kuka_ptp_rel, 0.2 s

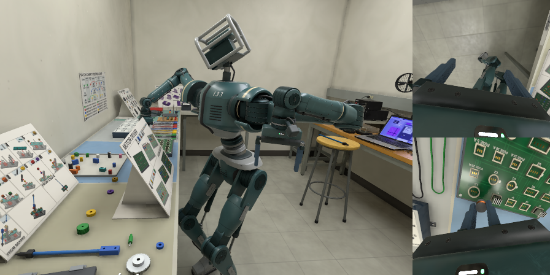R joints 41 117 -74 116 -82 56 -2, 221 -536 76, 0 0 -100, -2 100 0, 22. L joints 89 128 -69 141 -73 102 -123, 161 426 224, 0 -1 -100, 66 -75 1, 110. Torso joints 377. Base. Camera 725 825 500, -56 -78 -29, -82 57 5

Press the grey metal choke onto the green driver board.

R: PTP_REL {A1 -0.23, A2 1.35, A3 -3.27, A4 -0.82, A5 0.57, A6 -2.86, A7 -2.54}
R: GRIP(13.8)
